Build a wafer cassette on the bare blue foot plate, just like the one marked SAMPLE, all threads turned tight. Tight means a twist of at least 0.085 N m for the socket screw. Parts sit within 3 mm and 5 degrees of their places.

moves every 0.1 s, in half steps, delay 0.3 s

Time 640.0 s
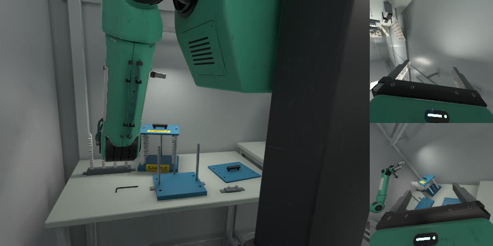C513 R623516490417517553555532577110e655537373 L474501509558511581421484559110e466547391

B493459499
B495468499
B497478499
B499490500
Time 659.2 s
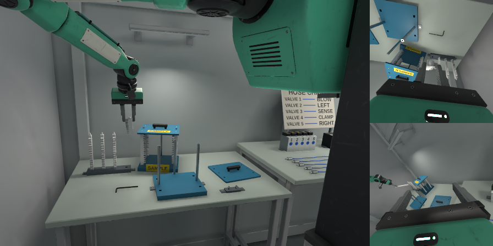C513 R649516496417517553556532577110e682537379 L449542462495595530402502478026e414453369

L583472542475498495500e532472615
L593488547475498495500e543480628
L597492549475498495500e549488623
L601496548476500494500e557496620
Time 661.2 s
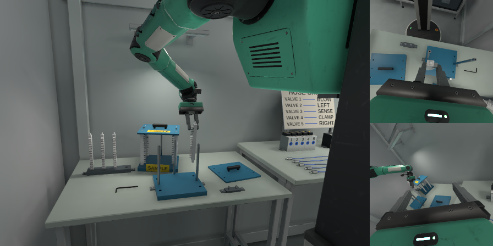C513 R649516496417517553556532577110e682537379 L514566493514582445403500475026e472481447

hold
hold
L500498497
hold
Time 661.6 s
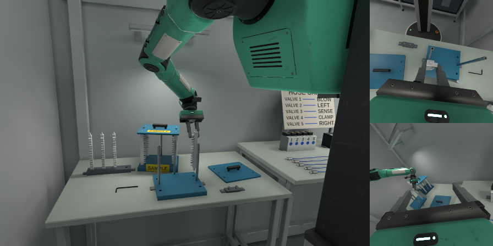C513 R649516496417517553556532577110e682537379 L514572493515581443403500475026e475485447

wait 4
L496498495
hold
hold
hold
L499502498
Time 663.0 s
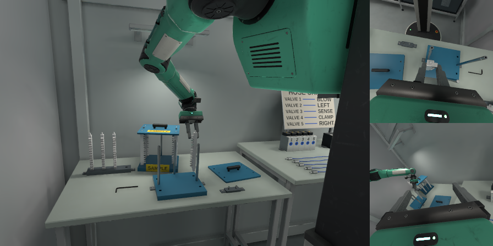C513 R649516496417517553556532577110e682537379 L514574493515581443403500475026e476487447

L499518496
L497516497
L499516496
L499522496
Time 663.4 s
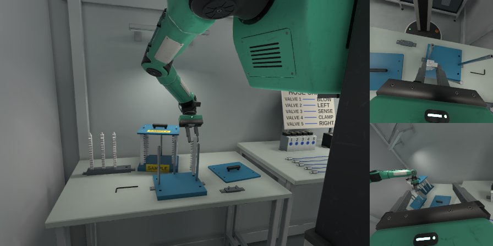C513 R649516496417517553556532577110e682537379 L514579493515581443403500475026e478489447

L497514497
L497506497
hold
hold
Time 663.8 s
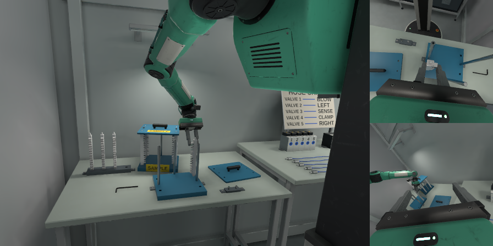C513 R649516496417517553556532577110e682538379 L514582493515581443403501475026e480492447

L496502495
hold
L496502495500500500526
hold
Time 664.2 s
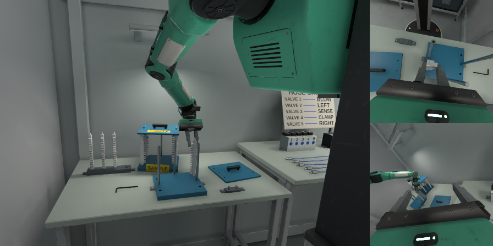C513 R649516496417517553556532577110e682537379 L514583493515581443403500475026e480492447

hold
L500498497
L500496497
L498486501
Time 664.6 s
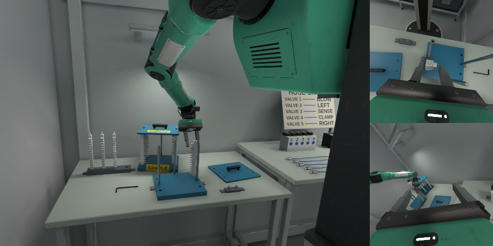C513 R649516496417517553556532577110e682538379 L513583493515581443403501475052e480492447

L495472504
L496454508
L495438510
L496426508e484454509
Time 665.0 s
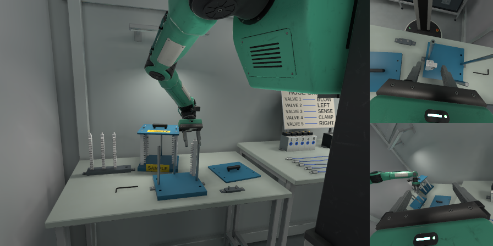C513 R649516496417517553556532577110e682537379 L513581493515581443403501475052e479491447

L496424508e484450509
L498436504
L499452498
L500472497
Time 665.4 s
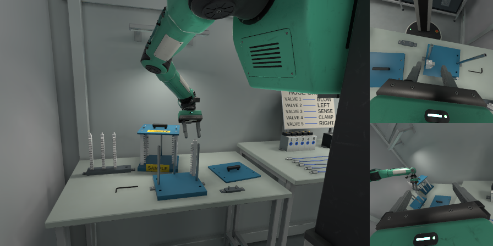C513 R649516496417517553556532577110e682537379 L513569495515581443403500475052e475481448

hold
hold
hold
hold
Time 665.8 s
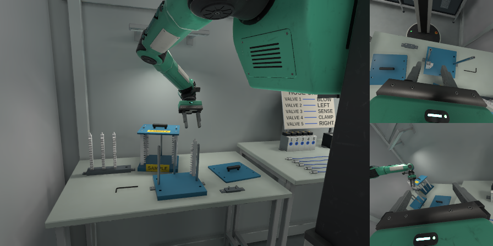C513 R649516496417517553556532577110e682538379 L513560496515581443403501475052e472478448

L497498497
L495498497501498502500
L487500498502492506500
L477502498503482510500
L467504499506472516500e470504483
L456504501508462519500e455508472
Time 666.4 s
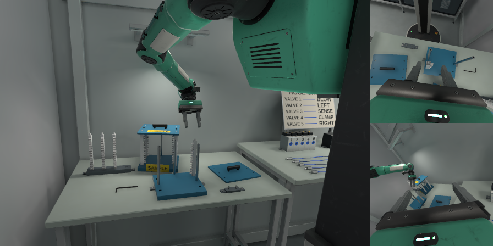C513 R649516496417517553556532577110e682538379 L512560496515581444403500474052e472478448

L449502501511454522500e447506469
L440498504514446525500e441502464
L434494506515440527500e436504455
L430490507515434524500e433500449
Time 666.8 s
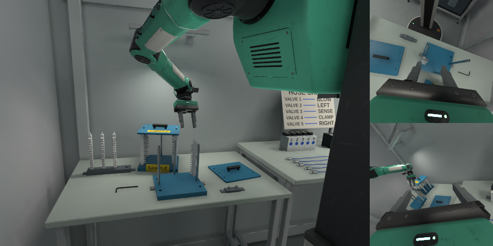C513 R649516496417517553556532577110e682537379 L505561497517586451412490453052e463478442

L430486507517432523500e436496449
L428480508517430520500e438498445
L430474510519432516500e442500444
L433472507519434513500e447498443
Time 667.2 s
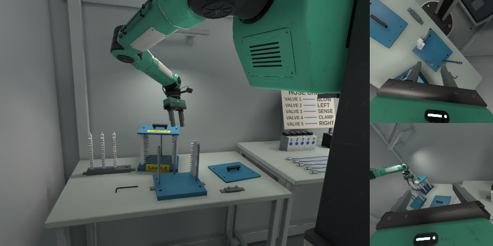C513 R649516496417517553556532577110e682537379 L491560499519593468444484419052e448478432

L440470506517440511500e453496445
L449472504515450508500e464498454
L456474503514460504500
L469478503510470502500
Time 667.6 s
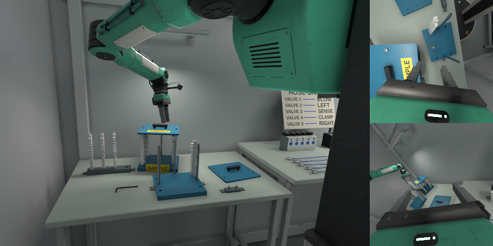C513 R649516496417517553556532577110e682537379 L477555501518598490491492401052e437477420

L480486501506480500500
L492492499503490500500
hold
hold
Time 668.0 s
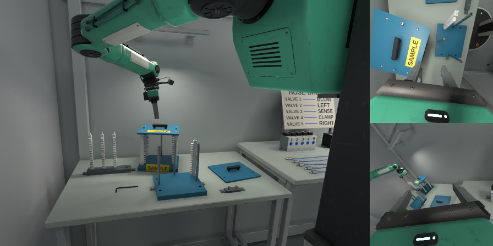C513 R649516496417517553556532577110e682537379 L469550502516599503518500402052e432476413

hold
hold
hold
L502498499
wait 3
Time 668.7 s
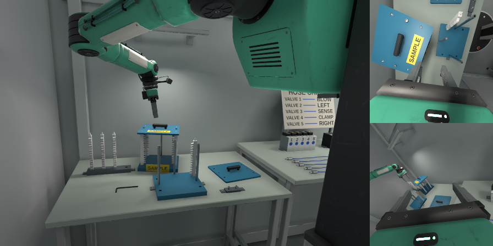C513 R649516496417517553556532577110e682537379 L468550502516599504520501402052e432476413

hold
L496500498500496500500
L487504500503486500500
L475510505506472500500
L463516505508460501500e492520481
L451520507508448501500e491526474
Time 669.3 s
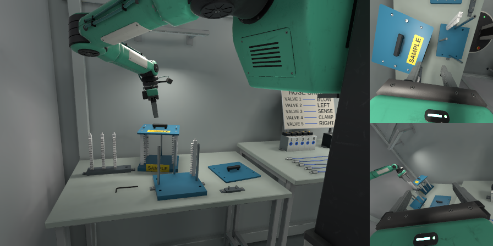C513 R649516496417517553556532577110e682537379 L468550502516599504522501403052e431476413

L440524506510438499500
L431522508513432497500
L423524505515428496500
L419524500516424494500
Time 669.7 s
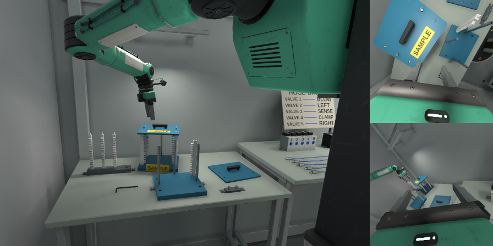C513 R649516496417517553556532577110e682537379 L459554504512598514552506415052e429480407

L414522497518422493500
L414520494519424492500e488524455
L418516490519430492500e491526458
L423512486519438492500e490520461
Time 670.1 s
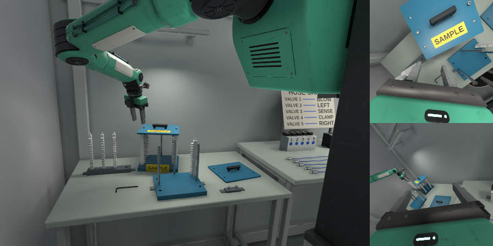C513 R649516496417517553556532577110e682537379 L443559505504596529588510454052e426484399

L432508487518446490500
L443506488516454491500
L457504489515464493500
L471502490509476495500
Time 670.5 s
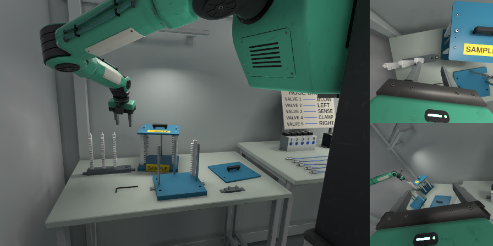C513 R649516496417517553556532577110e682537379 L426563504494591541600506502052e424488391

L485498494506488498500
L495498497
hold
hold
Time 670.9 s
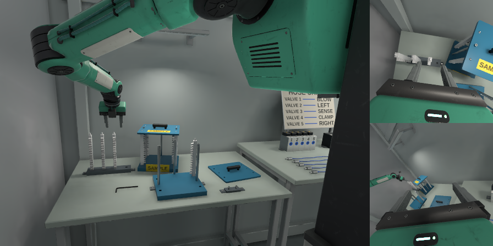C513 R649516496417517553556532577110e682537379 L418564502488588546597500525052e423489387

L501508502500500500488
L500520506
L498534510
L498542513
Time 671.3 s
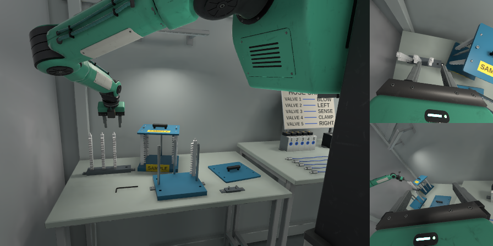C513 R649516496417517553556532577110e682537379 L417565502488588547597500525044e423490387

L497548515
L497548518503500500500
L496542517
L496534514
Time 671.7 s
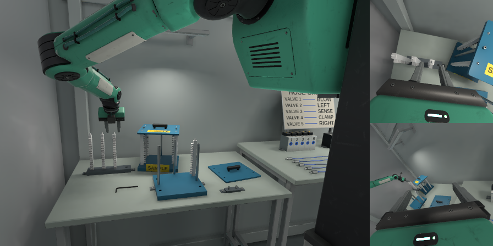C513 R649516496417517553556532577110e682537379 L416573505488588547597500525040e427494391

L498522510e515508524
L498514507
hold
hold
